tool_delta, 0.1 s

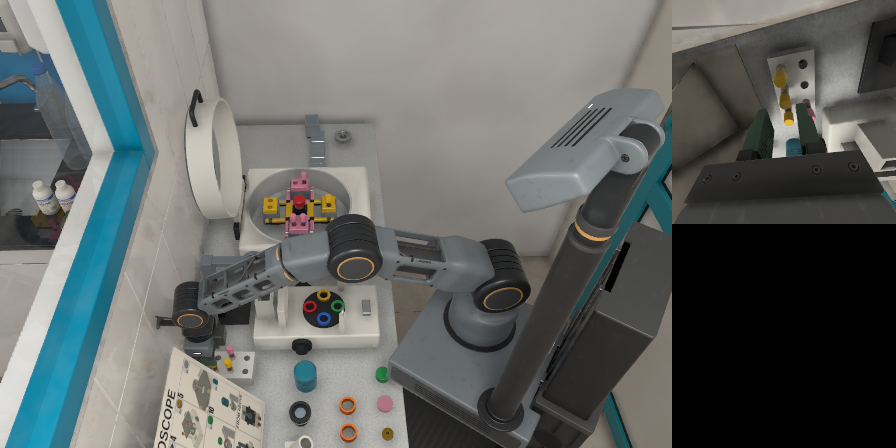R -284 1102 606, 0 100 1, 1 -1 100, 30. Base. Camera 1228, 0 75 67, 100 0 0

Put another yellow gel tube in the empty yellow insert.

R500501508500500500500 B500500500
